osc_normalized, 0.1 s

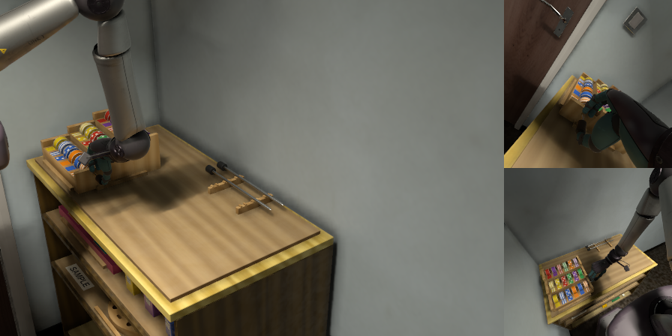R 385 71 73, 0 38 -93, 0 93 38, 37, tips 15 18 124, 24 70 125, 6 70 125, -10 41 58, -22 38 55. Base. Camera -114 -1224 784, 54 70 -46, 79 -61 0

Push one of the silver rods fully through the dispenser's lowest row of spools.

[0.000, 0.031, 0.006, 0.064, 0.001, 0.002, 0.16, 0.000, 0.000, 0.000, 0.000, 0.000, 0.000, 0.000, 0.000, 0.000, 0.000, 0.000, 0.000, 0.000, 0.000, 0.000, 0.000, 0.000, 0.000]
